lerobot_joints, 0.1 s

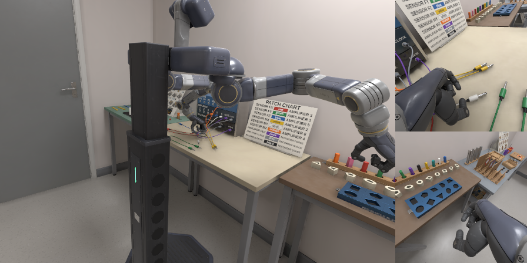R joints 40 100 92 89 -66 -93 -53, 243 -638 248, 30 32 -90, 42 -89 -18, 10, tips 17 29 106, 18 65 108, 6 43 74, -10 40 66, -21 39 59. L joints -7 85 124 92 -65 -96 -121, 399 259 48, -25 -33 -91, -80 60 0, 11, tips 17 -29 106, 18 -65 108, 7 -44 74, -10 -40 66, -21 -39 60. Torso joints 608. Base. Camera -504 -718 496, 64 70 -30, 75 -66 6
{"right_j1.pos": 39.8, "right_j2.pos": 100.0, "right_j3.pos": 91.9, "right_j4.pos": 88.9, "right_j5.pos": -65.8, "right_j6.pos": -93.4, "right_j7.pos": -53.0, "right_grip.pos": 11, "right_thumb_x.pos": 17.1, "right_thumb_y.pos": 28.8, "right_thumb_z.pos": 106.1, "right_index_x.pos": 17.7, "right_index_y.pos": 65.4, "right_index_z.pos": 107.8, "right_middle_x.pos": 6.5, "right_middle_y.pos": 43.1, "right_middle_z.pos": 74.4, "right_ring_x.pos": -9.6, "right_ring_y.pos": 40.4, "right_ring_z.pos": 65.8, "right_little_x.pos": -21.0, "right_little_y.pos": 39.4, "right_little_z.pos": 59.4, "left_j1.pos": -7.4, "left_j2.pos": 85.3, "left_j3.pos": 123.9, "left_j4.pos": 91.7, "left_j5.pos": -65.3, "left_j6.pos": -96.3, "left_j7.pos": -121.0, "left_grip.pos": 11, "left_thumb_x.pos": 17.1, "left_thumb_y.pos": -28.8, "left_thumb_z.pos": 106.0, "left_index_x.pos": 17.7, "left_index_y.pos": -65.2, "left_index_z.pos": 107.6, "left_middle_x.pos": 6.7, "left_middle_y.pos": -43.7, "left_middle_z.pos": 73.9, "left_ring_x.pos": -10.0, "left_ring_y.pos": -39.9, "left_ring_z.pos": 65.8, "left_little_x.pos": -21.4, "left_little_y.pos": -38.7, "left_little_z.pos": 59.5, "t1.pos": 608.0, "forward.pos": 0.0, "left.pos": 0.0, "turn_left.pos": 0.0}

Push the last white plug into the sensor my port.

{"right_j1.pos": 39.8, "right_j2.pos": 100.0, "right_j3.pos": 91.9, "right_j4.pos": 88.9, "right_j5.pos": -65.8, "right_j6.pos": -93.4, "right_j7.pos": -53.0, "right_grip.pos": 11, "right_thumb_x.pos": 17.2, "right_thumb_y.pos": 28.8, "right_thumb_z.pos": 106.1, "right_index_x.pos": 17.9, "right_index_y.pos": 65.4, "right_index_z.pos": 108.0, "right_middle_x.pos": 6.5, "right_middle_y.pos": 43.1, "right_middle_z.pos": 74.5, "right_ring_x.pos": -9.6, "right_ring_y.pos": 40.5, "right_ring_z.pos": 65.2, "right_little_x.pos": -21.6, "right_little_y.pos": 39.4, "right_little_z.pos": 59.5, "left_j1.pos": -7.6, "left_j2.pos": 85.2, "left_j3.pos": 124.0, "left_j4.pos": 91.9, "left_j5.pos": -65.0, "left_j6.pos": -96.0, "left_j7.pos": -121.1, "left_grip.pos": 11, "left_thumb_x.pos": 16.6, "left_thumb_y.pos": -28.9, "left_thumb_z.pos": 106.1, "left_index_x.pos": 17.7, "left_index_y.pos": -65.1, "left_index_z.pos": 107.6, "left_middle_x.pos": 6.7, "left_middle_y.pos": -43.8, "left_middle_z.pos": 73.4, "left_ring_x.pos": -10.0, "left_ring_y.pos": -39.8, "left_ring_z.pos": 65.8, "left_little_x.pos": -21.2, "left_little_y.pos": -38.7, "left_little_z.pos": 59.6, "t1.pos": 607.9, "forward.pos": 0.0, "left.pos": 0.0, "turn_left.pos": 0.0}
